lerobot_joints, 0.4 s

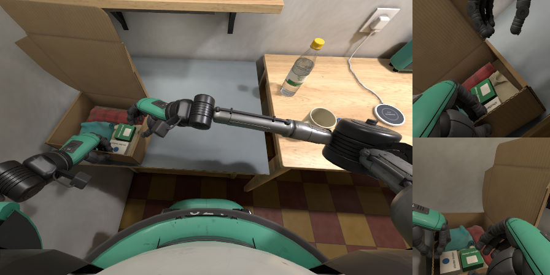R joints 56 23 -80 109 38 -31 49, 364 200 146, -17 59 -79, 67 66 34, 33, tips 15 23 124, 21 71 125, 4 70 125, -12 70 122, -27 73 109. L joints 112 125 -145 140 25 -29 34, 316 321 68, 14 -2 -99, -98 16 -15, 0, tips 16 -37 124, 21 -49 124, 5 -50 123, -12 -50 122, -27 -51 109. Torso joints 234. Base. Head 0 55. Camera 126 0 545, 46 0 -89, 0 -100 0
{"right_j1.pos": 56.3, "right_j2.pos": 23.4, "right_j3.pos": -79.8, "right_j4.pos": 109.1, "right_j5.pos": 37.8, "right_j6.pos": -30.6, "right_j7.pos": 49.5, "right_grip.pos": 34, "right_thumb_x.pos": 15.2, "right_thumb_y.pos": 23.0, "right_thumb_z.pos": 124.3, "right_index_x.pos": 20.7, "right_index_y.pos": 70.7, "right_index_z.pos": 125.4, "right_middle_x.pos": 3.8, "right_middle_y.pos": 70.5, "right_middle_z.pos": 125.3, "right_ring_x.pos": -12.2, "right_ring_y.pos": 70.5, "right_ring_z.pos": 121.7, "right_little_x.pos": -27.5, "right_little_y.pos": 73.2, "right_little_z.pos": 109.5, "left_j1.pos": 112.2, "left_j2.pos": 125.2, "left_j3.pos": -144.8, "left_j4.pos": 140.2, "left_j5.pos": 24.9, "left_j6.pos": -29.5, "left_j7.pos": 33.8, "left_grip.pos": 0, "left_thumb_x.pos": 15.6, "left_thumb_y.pos": -36.9, "left_thumb_z.pos": 123.6, "left_index_x.pos": 21.3, "left_index_y.pos": -49.2, "left_index_z.pos": 123.6, "left_middle_x.pos": 4.8, "left_middle_y.pos": -50.3, "left_middle_z.pos": 123.4, "left_ring_x.pos": -12.4, "left_ring_y.pos": -50.3, "left_ring_z.pos": 122.4, "left_little_x.pos": -27.0, "left_little_y.pos": -51.1, "left_little_z.pos": 109.1, "t1.pos": 233.5, "forward.pos": 0.0, "left.pos": 0.0, "turn_left.pos": 0.0, "pan.pos": 0.1, "tilt.pos": 55.0}

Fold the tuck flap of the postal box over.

{"right_j1.pos": 67.9, "right_j2.pos": 18.7, "right_j3.pos": -88.0, "right_j4.pos": 104.0, "right_j5.pos": 47.7, "right_j6.pos": -31.5, "right_j7.pos": 36.8, "right_grip.pos": 34, "right_thumb_x.pos": 15.2, "right_thumb_y.pos": 23.1, "right_thumb_z.pos": 124.3, "right_index_x.pos": 20.7, "right_index_y.pos": 70.1, "right_index_z.pos": 124.9, "right_middle_x.pos": 3.8, "right_middle_y.pos": 70.4, "right_middle_z.pos": 125.0, "right_ring_x.pos": -12.3, "right_ring_y.pos": 70.5, "right_ring_z.pos": 121.7, "right_little_x.pos": -27.4, "right_little_y.pos": 73.4, "right_little_z.pos": 109.5, "left_j1.pos": 113.3, "left_j2.pos": 125.3, "left_j3.pos": -146.3, "left_j4.pos": 139.4, "left_j5.pos": 23.9, "left_j6.pos": -29.4, "left_j7.pos": 34.5, "left_grip.pos": 0, "left_thumb_x.pos": 19.7, "left_thumb_y.pos": -62.8, "left_thumb_z.pos": 112.6, "left_index_x.pos": 19.7, "left_index_y.pos": -37.5, "left_index_z.pos": 118.2, "left_middle_x.pos": 4.9, "left_middle_y.pos": -47.4, "left_middle_z.pos": 121.8, "left_ring_x.pos": -12.5, "left_ring_y.pos": -47.3, "left_ring_z.pos": 121.4, "left_little_x.pos": -25.4, "left_little_y.pos": -47.7, "left_little_z.pos": 107.9, "t1.pos": 233.2, "forward.pos": 0.0, "left.pos": 0.0, "turn_left.pos": 0.0, "pan.pos": 0.1, "tilt.pos": 54.9}
